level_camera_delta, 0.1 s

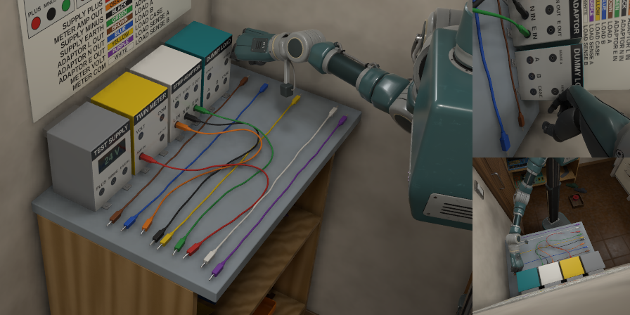R 84 1020 1616, -10 69 71, -98 -18 3, 9, tips 15 29 124, 16 63 125, 6 42 72, -10 40 66, -21 40 59. Base. Camera 1104, 4 63 77, 100 -6 0

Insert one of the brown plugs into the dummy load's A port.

R501530513500508497502t500500500i500502500m500501502r500500500l500499501
